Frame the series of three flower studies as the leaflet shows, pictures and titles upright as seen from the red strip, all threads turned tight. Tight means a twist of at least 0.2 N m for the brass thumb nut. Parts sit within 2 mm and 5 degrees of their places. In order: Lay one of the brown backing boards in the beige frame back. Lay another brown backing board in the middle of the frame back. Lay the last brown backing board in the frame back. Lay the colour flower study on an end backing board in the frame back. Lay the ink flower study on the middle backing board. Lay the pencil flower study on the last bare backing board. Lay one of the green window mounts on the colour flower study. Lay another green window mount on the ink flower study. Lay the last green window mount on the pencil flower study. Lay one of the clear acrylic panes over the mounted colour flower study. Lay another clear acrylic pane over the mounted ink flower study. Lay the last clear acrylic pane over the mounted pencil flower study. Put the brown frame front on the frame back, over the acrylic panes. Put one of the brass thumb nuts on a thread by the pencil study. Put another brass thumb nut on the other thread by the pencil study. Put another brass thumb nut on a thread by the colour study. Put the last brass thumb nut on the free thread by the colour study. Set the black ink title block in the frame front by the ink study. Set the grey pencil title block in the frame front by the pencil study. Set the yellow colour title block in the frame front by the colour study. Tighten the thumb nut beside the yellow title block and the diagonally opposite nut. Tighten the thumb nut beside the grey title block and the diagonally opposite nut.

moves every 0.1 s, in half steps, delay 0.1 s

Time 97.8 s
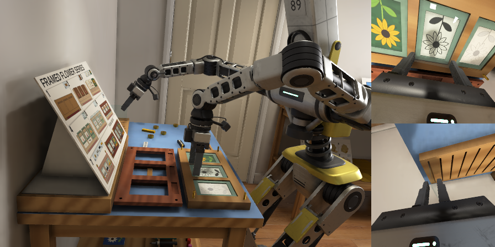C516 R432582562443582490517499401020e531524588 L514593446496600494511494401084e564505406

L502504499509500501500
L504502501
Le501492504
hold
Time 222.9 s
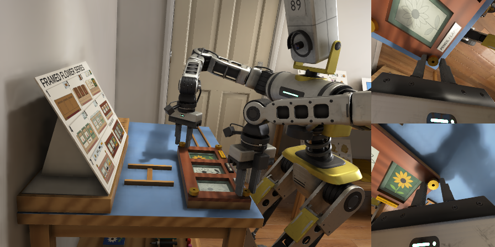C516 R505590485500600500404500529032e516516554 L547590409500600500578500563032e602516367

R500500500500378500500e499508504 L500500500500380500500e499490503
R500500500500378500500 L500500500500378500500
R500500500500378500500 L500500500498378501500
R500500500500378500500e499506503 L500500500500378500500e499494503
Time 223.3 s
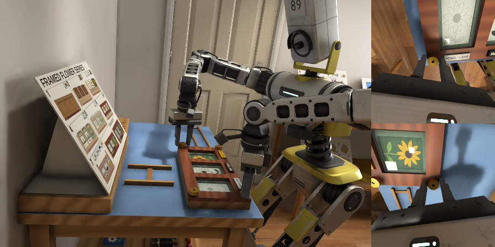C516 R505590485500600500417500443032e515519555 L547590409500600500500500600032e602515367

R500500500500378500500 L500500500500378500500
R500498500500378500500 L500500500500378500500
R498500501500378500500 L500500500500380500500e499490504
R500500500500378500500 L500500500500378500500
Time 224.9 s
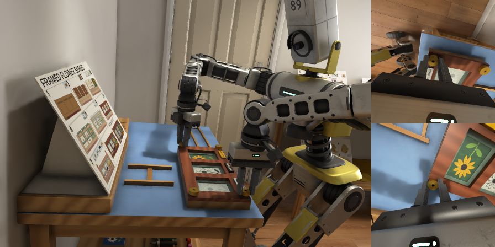C516 R505590485500600500557500418023e515522556 L547590409500600500400500500023e602511369

R500500500500614500500 L500500500500614500500e501504497
R500500500500614500500 L500500500500614500500
R500500500500616500500 L500500500500616500500
R500500500500616500500e501490497 L500500500500616500500e501506497
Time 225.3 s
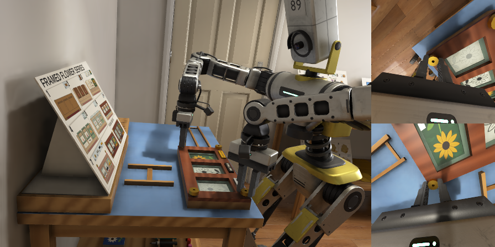C516 R505590485500600500477500403023e515520555 L547590409500600500433500574023e602513368

R500500500500616500500 L498500501500616500500
R500500500500614500500 L498500501502616499500
R500500500500614500500 L498500501502614499500e501504497
R500500500500616500500 L498500501501614502500
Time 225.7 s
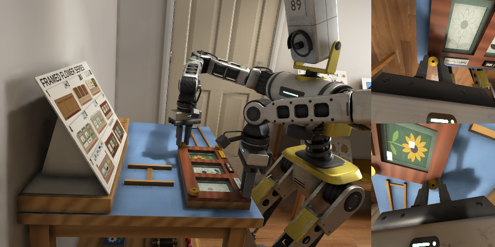C516 R505590485500600500412500452023e515519555 L547590409501600500511500599023e602515367

R500500500500616500500e503484495 L498500501501616502500
R500500500500616500500 L498500501502616499500
R500500500500616500500 L499500503502616499500e500502500
R500500500500616500500 L499500503500616500500
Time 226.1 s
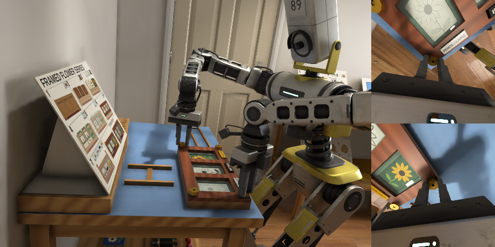C516 R505590485500600500411500545023e516516554 L547590409500600500587500549023e602516367

R500500500500614500500 L499500503500616500500
R502500499500614500500 L499500503502614499500
R502500499500616500500e503484495 L501500502502614499500e502502499
R502500499500616500500 L501500502502616499500
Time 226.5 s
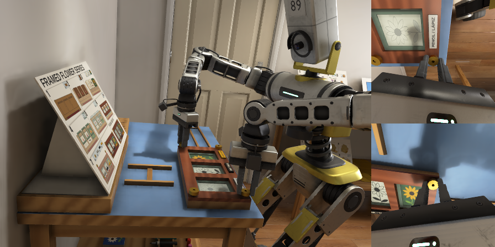C516 R505590485500600500464500593023e516515554 L547590409500600500597500477023e603517367

R502500499500614500500 L501500502500616500500
R502500499500614500500 L501500502500616500500e501506497
R502500499500616500500 L501500502502616499500
R502500499500616500500 L501500502502616499500e500500500
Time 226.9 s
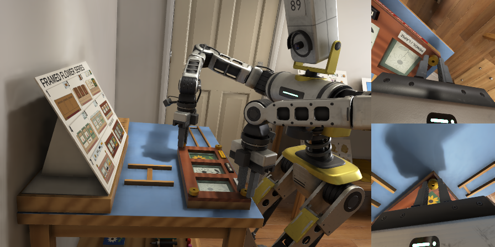C516 R505590485500600500546500589023e517512553 L547590409500600500547500412023e603518366

R502500499500616500500 L501500502500614500500
R502500499500616500500e505480490 L501500502500614500500
R502500499500590500500 L500500500500590500500
R502500499498544501500 L500500500500546500500
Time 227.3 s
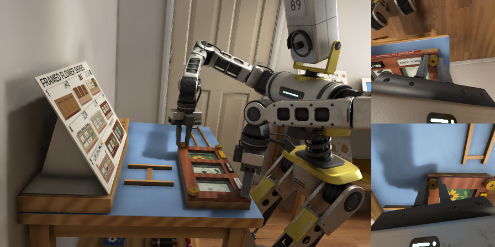C516 R505590485500600501597500526023e517508551 L547590409500600500467500405023e603519366

hold
hold
R502500499500500500510 L500500500500500500510
R502500499500500500509 L500500500500500500509
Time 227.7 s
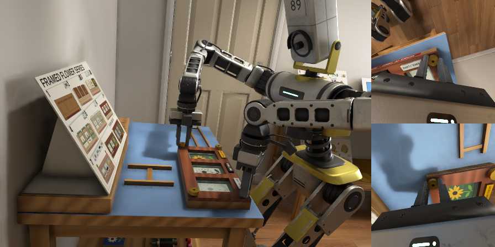C516 R505590485500600500599500515033e518507551 L547590409500600500457500410028e603519366

hold
hold
R498500501500490500500 L500500500500492500500
R498500501500450500500 L500500500500450500500
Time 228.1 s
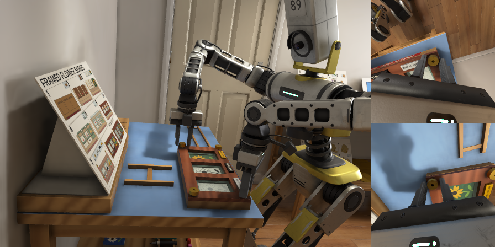C516 R505590485500600500599500516032e518507551 L547590409500600500457500410032e603519366

R500500500500406500500 L500500500500406500500e497494503
R500500500500384500500 L500500500500384500500
R500500500500378500500 L500498500500378500500
R498500501500378500500 L500500500500378500500e497492503
